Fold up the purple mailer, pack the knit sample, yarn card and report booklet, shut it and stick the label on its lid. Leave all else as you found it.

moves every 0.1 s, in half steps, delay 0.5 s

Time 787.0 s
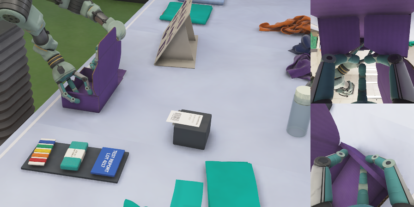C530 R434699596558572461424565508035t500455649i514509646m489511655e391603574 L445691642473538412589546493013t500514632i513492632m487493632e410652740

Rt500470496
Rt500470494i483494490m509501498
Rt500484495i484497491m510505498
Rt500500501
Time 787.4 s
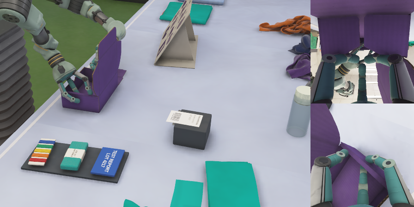C530 R434699596557572461424564508036t500455649i514509646m489511655e391603574 L445691642473538412589545493014t500514632i513492633m487493632e410652740

Rt500508503 Lt500504502i506501501
R498502500500500502500
hold
hold
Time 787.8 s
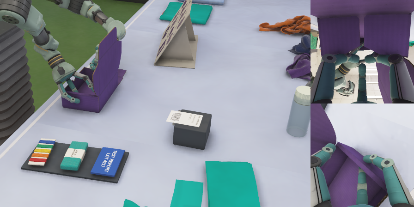C530 R433700596555574461422562509054t500421644i513504644m489506655e391604573 L445691642473538412589545493014t500515632i513492633m487493632e410652740

Rt500502501i499500500m490506502 Li506501502
Rt500504501i499500500m491505502
Rt500506500i499500500
Rm492506502
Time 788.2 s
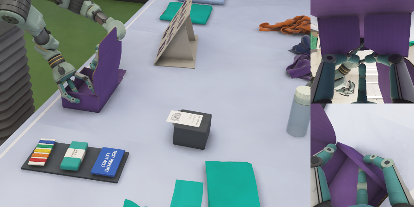C530 R433700596554575462422562510048t500429646i513504644m489506655e391604572 L445691642473538412589545493014t500515633i513492633m487493632e410652740

Rm493508501
Rm493509501
Rm494509500
hold
hold
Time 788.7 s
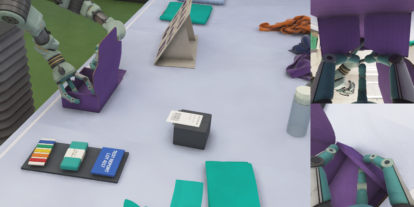C530 R433700596554575461422561510050t500434647i514504645m483508656e391604572 L445691642473538412589545493014t500515633i513492633m487493632e410652740

hold
hold
hold
R500492500500504500500 Li506502502
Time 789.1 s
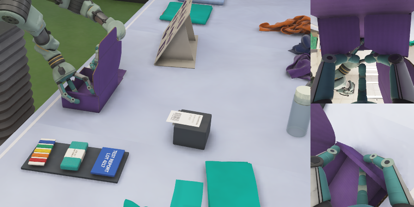C530 R433700596554575461422561510057t500435647i514504645m475516657e391604573 L445691642473538412589545493014t500515633i513492633m487493632e410652740

R500484500500506500500
R502478502500508500500
R500480502500508500500
R500486500
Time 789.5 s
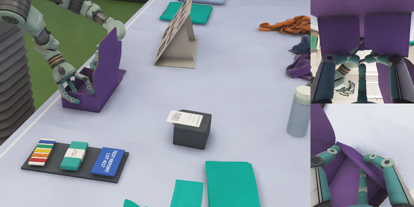C530 R433700596554575461422561510059t500435647i514504645m473519657e391604573 L445691642473538412589545493014t500515633i513492633m487493632e410652740

hold
hold
hold
hold
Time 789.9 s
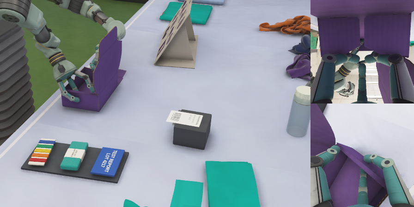C530 R433698596552575459422561513060t500435647i514505645m472520657e391602573 L445691642473538412589545493014t500515633i513493633m487493632e410652740

hold
R500498498
R498498494
hold
R498498496m488499499 Li506501501
Rm487497498
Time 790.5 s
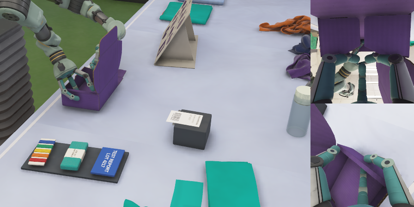C530 R433697596552575459422561514060t500435647i514505645m472520657e391602573 L445691642473538412589545493014t500515633i513493633m487493632e410652740

Rm486495498
Rm488499497
Rm492505497
Rm498512497
Rm510514498 Li506501502
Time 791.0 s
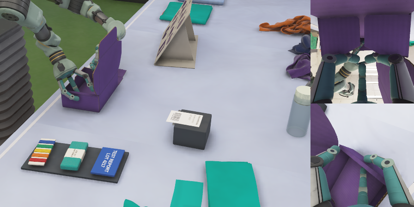C530 R433697595552575459422561514062t500435647i514505645m467519657e391602573 L445691642473538412589545493014t500515633i513493633m487493632e410652740

Rt500516500m522507498
Rm529502496
Rm524496496
Ri496499498m511497498
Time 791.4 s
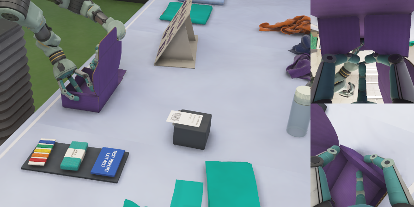C530 R433697595552575459422561514069t500435647i514505645m454518654e391602573 L445691642473538412589545493014t500515633i513493632m487493632e410652740

Ri493498497m502499500
Ri494497497m497501501 Li506501503
hold
hold
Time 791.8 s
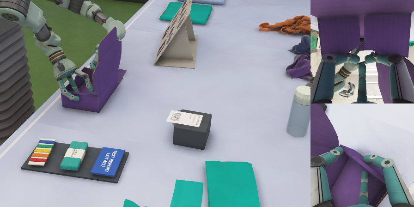C530 R433697596552575459422561514053t500449647i514505645m474528651e391602573 L445691642473538412589545493014t500515633i513493632m487493632e410652740

hold
hold
R500504500
R500510498
